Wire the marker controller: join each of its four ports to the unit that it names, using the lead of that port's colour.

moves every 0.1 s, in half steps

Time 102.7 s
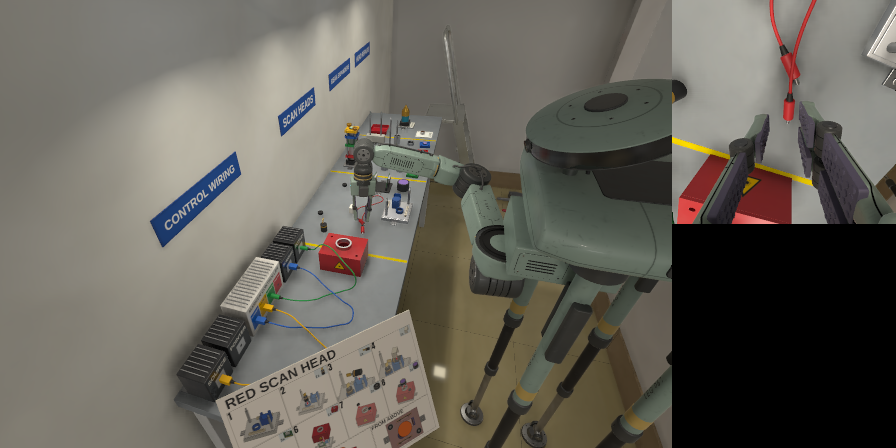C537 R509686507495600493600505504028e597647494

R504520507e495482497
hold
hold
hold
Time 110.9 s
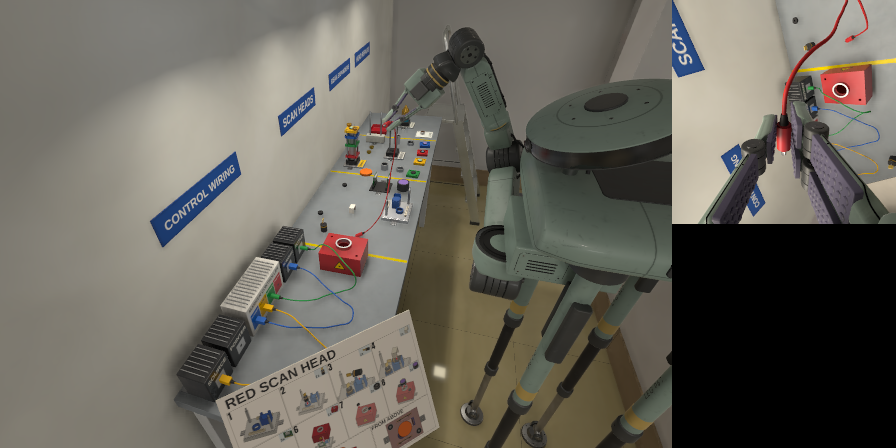C537 R529589481435574516561564454012e614622482

R515478482439516512500e501510504
R513480483440514509500e499506504
R515480480437516508500e503510503
R511478477438516503500e499510504
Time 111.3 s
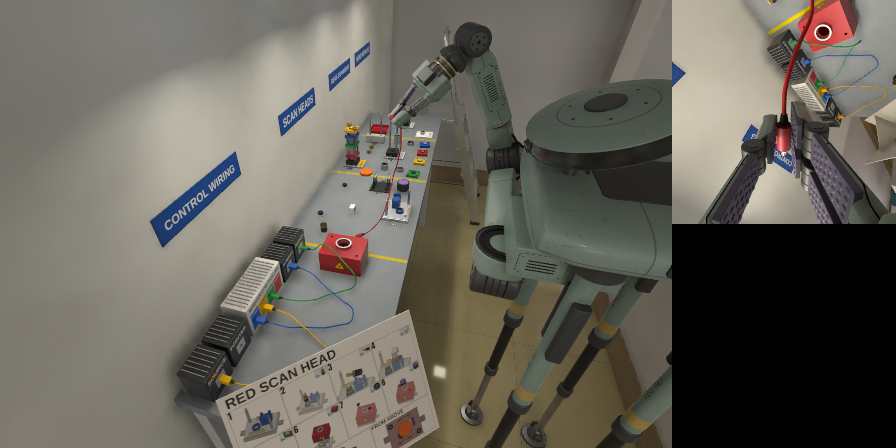C537 R532585477429570491550540423012e614624482

R506480473437514500500e501504502
R494484462437514495500
R484486452439514488500e482506508
R474490439441512481500
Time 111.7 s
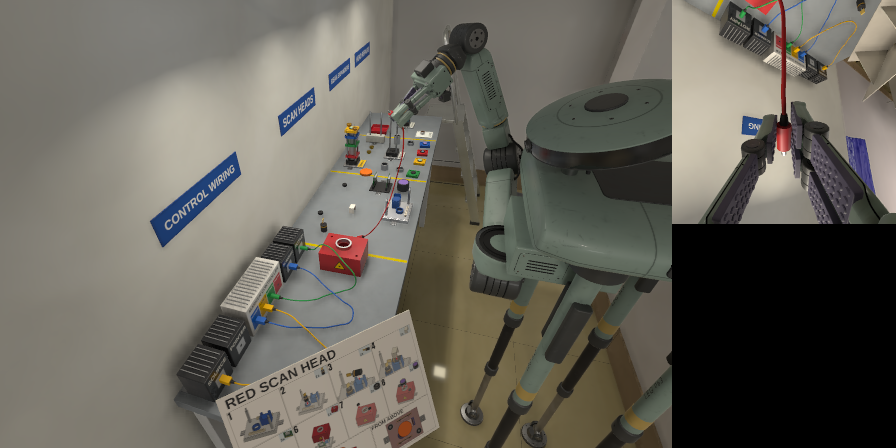C537 R531581467430562465540493408012e613624483

R462494430442512477500
R452496419444514470500e459490505
R443496409446512465500e430496512
R442500412453510465500e413506516
